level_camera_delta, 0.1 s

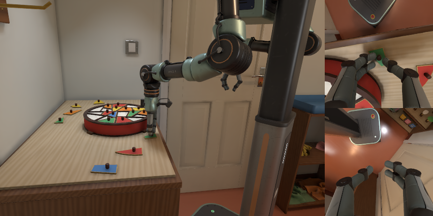R 389 222 1172, 0 100 0, -73 0 69, 25, tips 0 -22 146, 12 21 146, -12 21 146. L -36 343 813, 0 100 0, -5 0 -100, 13, tips 0 16 145, 12 -14 147, -12 -15 146. Base. Camera 382, 1 29 96, 100 -3 0

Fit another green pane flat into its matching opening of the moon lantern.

R500500500500500500499t500500500i500500501m500500501 L501506500500500500492t500496500i500505500m500505500 B500500500
